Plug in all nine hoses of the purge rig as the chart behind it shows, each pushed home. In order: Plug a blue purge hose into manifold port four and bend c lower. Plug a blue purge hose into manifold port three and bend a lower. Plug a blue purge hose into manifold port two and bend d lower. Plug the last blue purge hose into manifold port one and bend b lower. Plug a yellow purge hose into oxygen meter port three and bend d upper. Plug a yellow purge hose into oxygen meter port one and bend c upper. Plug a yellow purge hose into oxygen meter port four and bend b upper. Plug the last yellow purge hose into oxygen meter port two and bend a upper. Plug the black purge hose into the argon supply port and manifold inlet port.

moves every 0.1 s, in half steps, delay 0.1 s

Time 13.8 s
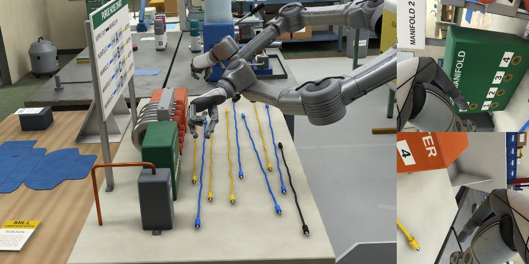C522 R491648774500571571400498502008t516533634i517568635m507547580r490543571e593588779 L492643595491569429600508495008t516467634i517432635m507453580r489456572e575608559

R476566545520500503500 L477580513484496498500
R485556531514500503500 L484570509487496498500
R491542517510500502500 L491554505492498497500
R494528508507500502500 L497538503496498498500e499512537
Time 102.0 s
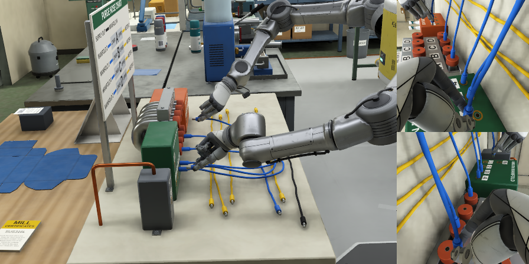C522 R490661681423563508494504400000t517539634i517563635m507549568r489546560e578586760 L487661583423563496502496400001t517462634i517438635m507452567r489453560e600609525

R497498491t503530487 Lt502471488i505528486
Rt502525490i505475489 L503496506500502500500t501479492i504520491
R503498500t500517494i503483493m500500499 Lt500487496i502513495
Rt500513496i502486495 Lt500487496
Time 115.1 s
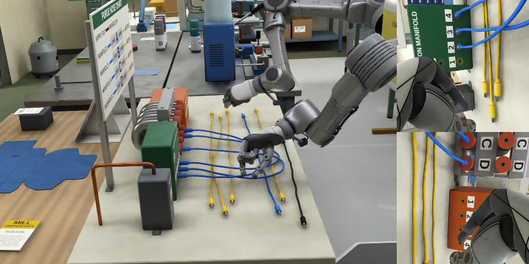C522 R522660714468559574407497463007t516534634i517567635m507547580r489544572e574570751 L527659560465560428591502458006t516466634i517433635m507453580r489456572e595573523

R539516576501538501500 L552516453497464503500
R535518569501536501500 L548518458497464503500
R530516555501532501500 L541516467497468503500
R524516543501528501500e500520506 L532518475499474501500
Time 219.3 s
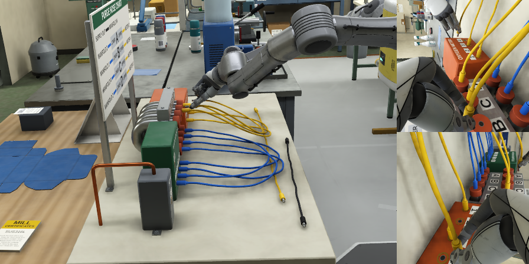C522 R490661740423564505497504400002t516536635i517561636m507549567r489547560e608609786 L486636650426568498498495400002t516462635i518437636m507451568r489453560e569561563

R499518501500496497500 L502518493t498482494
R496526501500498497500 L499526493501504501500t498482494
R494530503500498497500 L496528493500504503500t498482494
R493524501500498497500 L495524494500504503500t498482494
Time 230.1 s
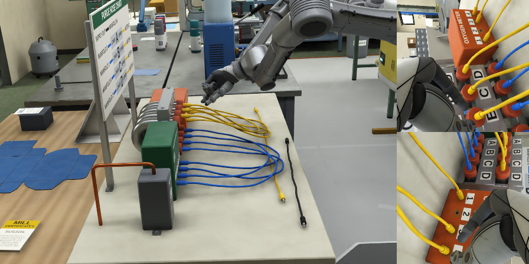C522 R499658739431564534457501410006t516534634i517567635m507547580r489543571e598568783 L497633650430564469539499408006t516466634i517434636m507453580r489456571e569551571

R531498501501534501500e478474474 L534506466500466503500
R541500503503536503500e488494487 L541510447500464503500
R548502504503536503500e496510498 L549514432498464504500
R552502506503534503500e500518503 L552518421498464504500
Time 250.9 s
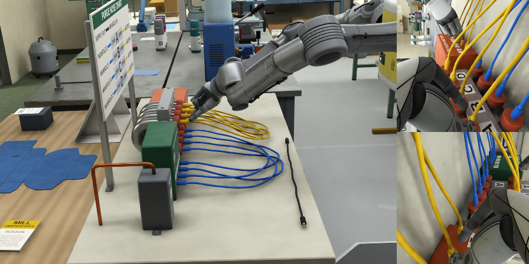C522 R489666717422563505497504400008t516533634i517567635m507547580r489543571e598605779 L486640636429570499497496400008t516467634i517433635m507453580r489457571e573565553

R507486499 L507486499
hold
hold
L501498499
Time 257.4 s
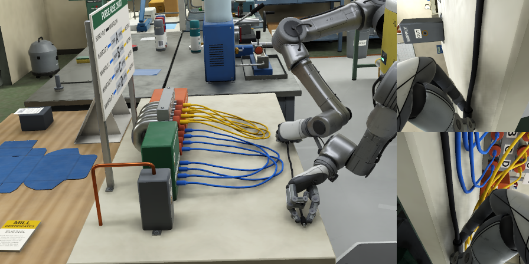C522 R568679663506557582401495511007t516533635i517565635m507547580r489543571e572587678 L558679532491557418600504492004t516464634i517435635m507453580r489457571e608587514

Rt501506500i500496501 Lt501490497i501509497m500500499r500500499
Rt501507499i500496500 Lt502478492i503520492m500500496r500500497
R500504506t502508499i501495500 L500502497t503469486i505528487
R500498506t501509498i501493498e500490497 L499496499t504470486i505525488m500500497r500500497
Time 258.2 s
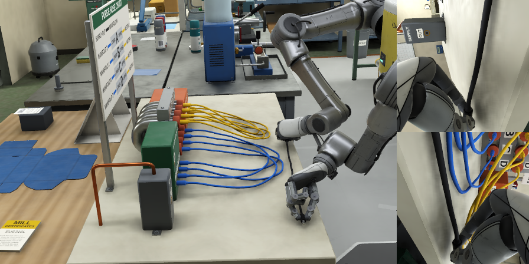C522 R568676663506557582401495511001t516537635i518561636m507547578r489543569e572583677 L558676532491557419600504492000t517462634i517438635m507453574r489457566e609585513

R504466502t502516495m500500497r500500497e503458486 L504464504t501487496m500500497r500499497
R503478500t502516495m500500497r500500497e503474492 L503478503t501487496i502512495m500500497r500499497
Rt502516495m500500497r500501497e502490496 Lt501487496m500500497
Rt502516495m500500497r500501497 Lt501487496m500500497r500499498
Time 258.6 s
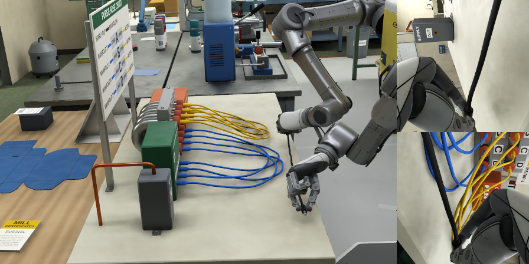C522 R568670663506557582401495511001t516537635i518561636m507547574r489543566e572575674 L558670532491558419600505492001t516462634i518437635m507452571r489455562e611581511

Rt502516495m500500497r500501497 Lt501486496m500499498
Rt502516495m500500497r500501497 Lt501486495r500498499
Rt502516495m500500497 Lt501486495i501512496m500499499
Lt501487496
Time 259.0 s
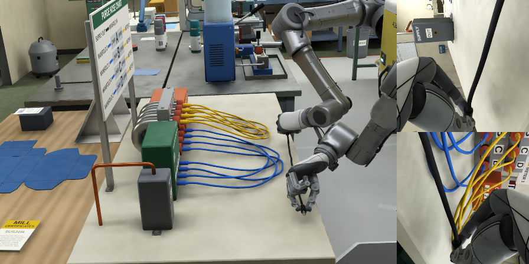C522 R568670663506557582401495511001t516537635i519561636m507548570r489545562e572574674 L558670532491557419600505492001t517462634i518437635m507452568r489454560e611581511

Rt502516495m500501498r500502499
hold
Lt501487496
Lt501487496
Lt501487496
Lt501487496 B500504500
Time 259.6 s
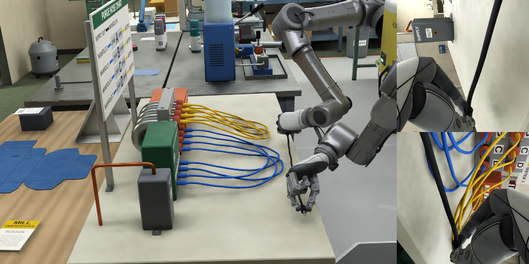C522 R568670663506557582401495511002t516537635i519561636m507549568r489547560e572575674 L558670532491557419600505492001t517462634i517437635m507451567r489453560e611581511

Lt501487496 B500511500
R501498499 Lt501487496 B500520499
L502500496t501487496 B500529499
Lt501487496 B500537499
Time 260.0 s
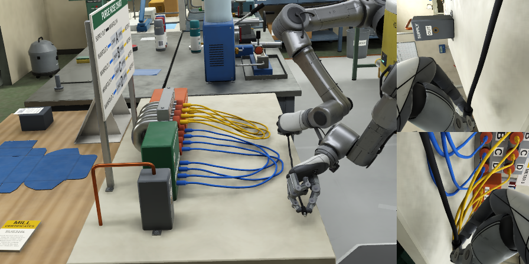C522 R568670659506557582401495511002t516537635i519561636m507549568r489547560e572575669 L558670528491557418600505492001t517462634i517437635m507451567r489453560e611581507

Lt501487496 B500543499
Lt501487496 B500549498
Lt501487496 B500553498
Lt501487496 B500556498
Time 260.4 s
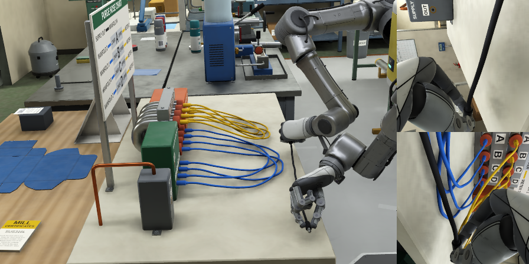C522 R568670640507557582401495511002t516537635i519561636m507549568r489547560e572575651 L557670509490557419600505492001t517462634i517436635m507451567r489453560e610581488

Lt501487496 B500558499
Lt501487496 B500558499
Lt501487496 B500555498
Lt501487496 B500552498
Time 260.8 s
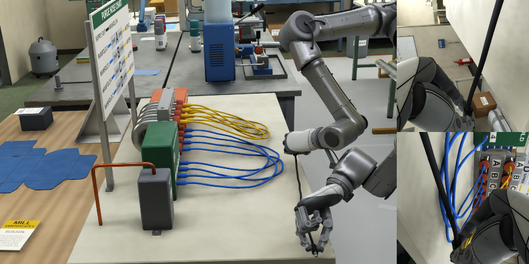C522 R567670615507557582401495512002t516537635i519561636m507549568r489547560e572575627 L556670485490557419599505491001t517462634i517436635m507451567r489453560e609581463

Lt501487496 B500548499
Lt501487496 B500542499
Lt501487496 B500535499
Lt501487496 B500527499
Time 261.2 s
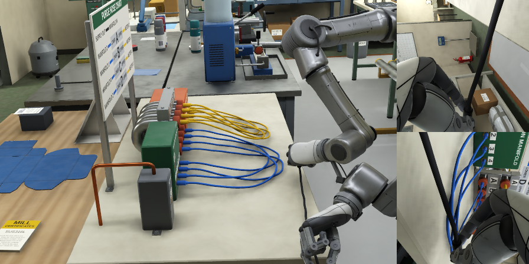C522 R567670594507557582401495512002t516537635i519561636m507549568r489547560e571574606 L554670464489558419599505491001t517462634i517436635m507451567r489453560e607581443

Lt501487496 B500518499
Lt501487496 B500509500
Rt504516495 Lt501487496
Lt501487496
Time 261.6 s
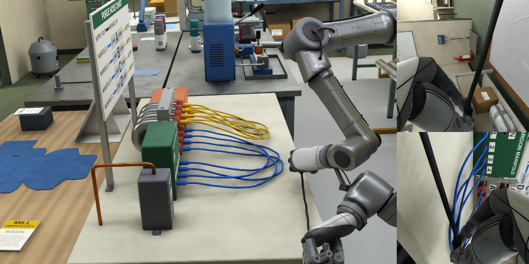C522 R566670586508557582401495513002t516537635i519561636m507549568r489547560e571574598 L554670455489558419599505490001t517462634i517436635m507451567r489453560e606581434

Lt501487496
Rt504516495 Lt501487496
Rt504516495 Lt501487496
Rt504516495 Lt501487496
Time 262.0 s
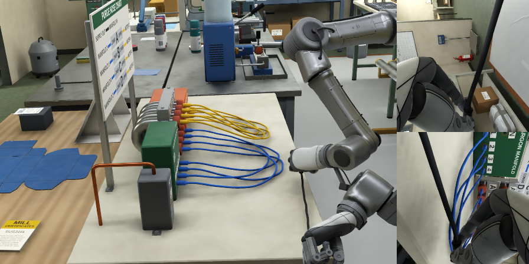C522 R566670586507557582401495513002t516537635i519561636m507549568r489547560e571575598 L554670456489557419599505490001t517462634i517436635m507451567r489453560e607581434

Rt505516495 Lt501487496
Rt505516495 Lt501487496
Rt505516495 Lt500487496
Rt505516495 Lt500487496
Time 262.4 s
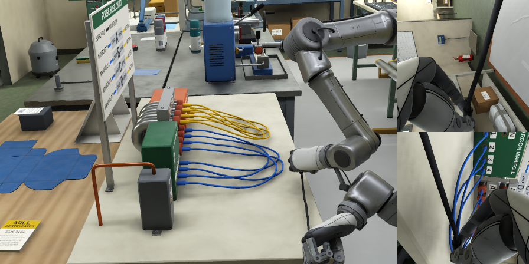C522 R566670586507557582401495513002t516537635i519561636m507549568r489547560e571575598 L554670456489557419599505490001t517462634i517436635m507451567r489453560e607581434

R501488501t505516495 L501486501t500487496
R499470501t505516495e501470499 L499470501t500487496
R486454502500498500500t505516495e507440490 L490454504t500487496
R472442502t505516495e509432495 L482442504500502500500t500487496
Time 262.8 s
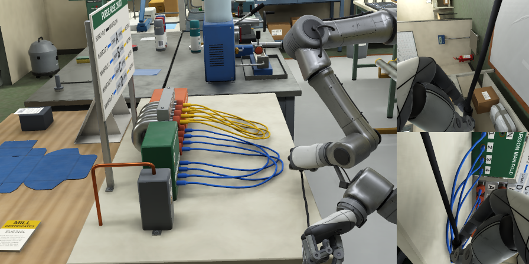C522 R566667586507557582401495513002t516537635i519561636m507549568r489547560e571571598 L553667456489557419599505490001t517462634i517436635m507451567r489453560e608579434

R450442503500496500500t505516495e503444511 L463442505500506500500t500487496
R426454504500492500500t505516495 L443452507500508500500t500487496
R408470504500490500500t505516495i501485494 L430466508500508500500t501485495i503514495
R401482506499488499500t506520493i502482492e488500536 L426480509500510500500t501482494i503517494
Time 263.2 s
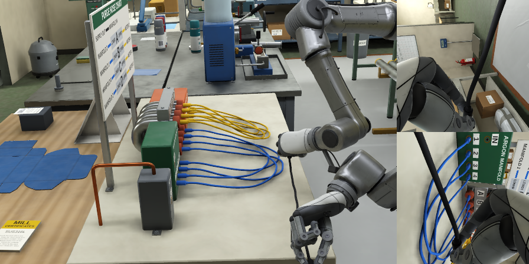C522 R552655586504557582400495508002t516537635i518561636m507549568r489547560e571558601 L543655456486558419599504486001t517462634i517436635m507451567r489453560e608571434

R402488504497486500500t506523492i503479491 L427486513500512500500t501479492i503520492e473490518
R404490503499484501500t507525490i505476490 L430488519500514500500t502477490i504523490e470494520
R422486499499478501500t507528489i505473488e491504525 L444482537500520500500t502474489i505525489e477494516
R452482493499468499500t507531487i506470486e488504539 L463476560501528499500t503472487i505528486e484494515
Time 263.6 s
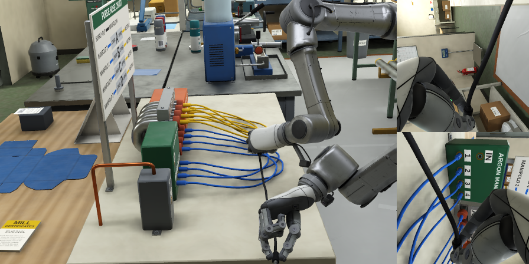C522 R532653586497557582400496499001t516537635i517561636m507549568r489547560e569558606 L528653459480558421598504479001t517461634i518437635m507451567r489453560e604570437

R469482491499464499500t507532486i506469484e487504548 L473476570501532499500t503473488i503529486e487492512
R473484495497464500500e490500545 L474478563501532499500t502475489i505526488e491494508
R472488496497462500500 L473482550501532499500t503472488i506528487e497492503
R469490496499462499500 L471486542501534499500t503472488e500488500
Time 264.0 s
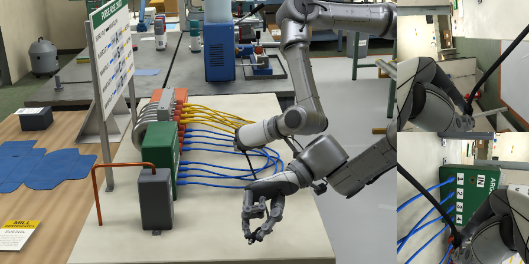C522 R522650584478558579403498475001t516538635i518561636m507549568r489547560e567557615 L519649472464558427591502458000t517460634i517437635m507451567r489453560e601568439

R470490495499464499500 L471486542501534499500t503472488
R470488495499464499500 L472484546500532497500t503472488
R470486495499464499500 L472482554500532497500t502472488
R472486496499464499500 L473480559501532499500t502472488
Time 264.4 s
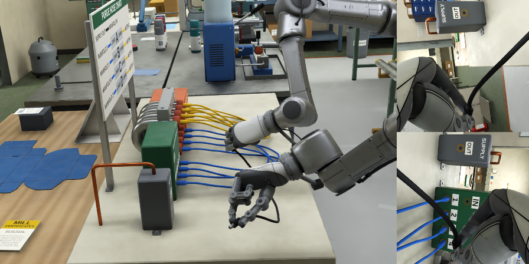C522 R513647582456559568415499447001t516538635i518561636m507549568r489547560e567552624 L510646484447559439576500434000t517460634i517437635m507451567r489453560e600565440

R473486495499464496500e497506561 L473482561501532499500t502472487
R472488494499464496500e497514566 L473484561499532499500t502472487
R470490495499462499500e498516562 L471486566499532499500t502472488e475496518
R470492495499462499500e497524564 L471488566500532497500t502472488e474498522
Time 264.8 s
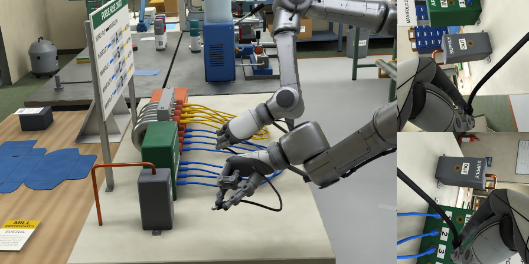C522 R505644580441560554433501426001t516538635i518561636m507549568r489547560e567553637 L503642498435560453557499418000t517460634i517437635m507451567r489453560e596564443

R470496495500464497500e498528559 L473492564500532497500t502472488e474506522
R470500495500464497500e501524548 L473494564500532500500t502472487e473514520
R469500493499462499500e502522542 L473498564500532500500t502472487
R469502493499464499500 L473500564500532497500t502472488
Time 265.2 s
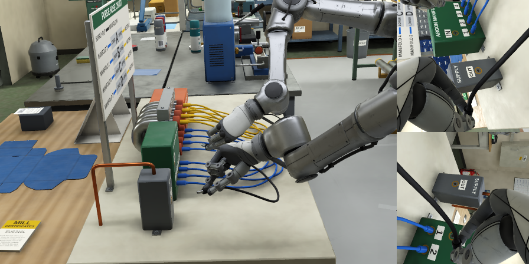C522 R498643577430560539452502412001t516538635i518561636m507549568r489547560e567555646 L497641511427560468539498408000t517461634i517437635m507451567r489453560e592565446

R469504493500464497500 L471502566500532497500t502472488
R470506495500464497500 L473502567499532499500t502472488
R473506495499466499500 L474502563499530499500t502472487
R476506498500470500500 L477502555499526499500t502472487
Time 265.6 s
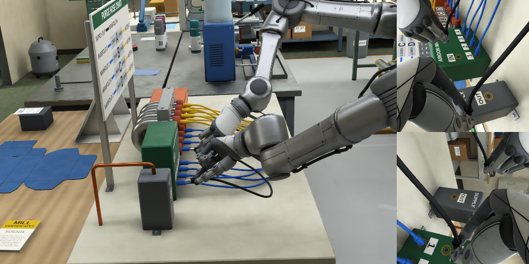C522 R491644574423561520478504403001t516538635i518561636m507549568r489547560e567561654 L490642526422561486515496401000t517461634i517437635m507451567r489453560e585570452

R482504498501476499500 L483500543500520500500t502472487
R487502498500482500500 L491500531500514500500t502472488
R493500498499490499500 L495498518500508500500t502472488
Lt501476490i504525489
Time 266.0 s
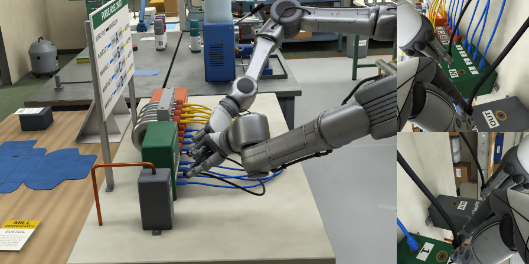C522 R486646573421561506496505400001t516538635i518561636m507549568r489547560e567569659 L485643536422562498499496400000t517460634i517437635m507451567r489453560e581576457

Rt507528489i504473488 L503498503t500484494i503517493r500500499
Rt507520493i503481492m500500499r500500499 Lt499489496i501513495
Rt506515495i502485494 Lt500488496
Rt506515495i501484494 Lt500487496i501512496
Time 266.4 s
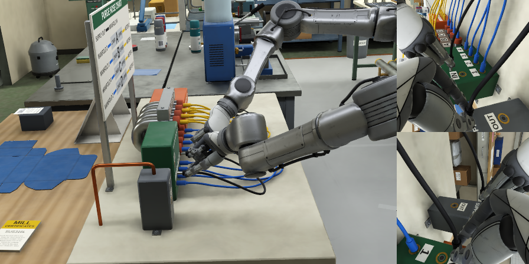C522 R485646573421562505497504400001t516538635i519562636m507549567r489547560e568570659 L485643537422562499498496400002t516462634i517437635m507451567r489453559e580576457

Rt506515495 Lt500486495r500500501
Rt507516495m500500501 Lt500486495i502511496
Rt507516495r500500501 Lt500486496
Rt507516495 Lt500487496i502512496
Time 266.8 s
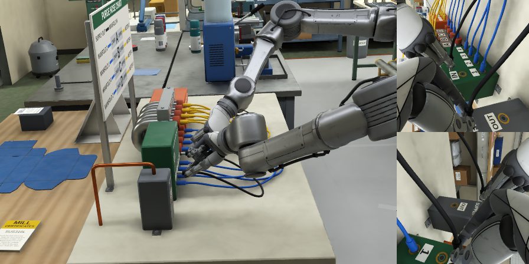C522 R485646573421562505497504400002t516537635i517562636m507549567r489547559e568570659 L485643537422562499498496400002t516462634i517437635m507451567r489453560e580576457

Rt507516495 Lt500487496
Rt507516495 Lt501486495
Rt506516495 Lt501486496
Rt506516495 Lt500486496
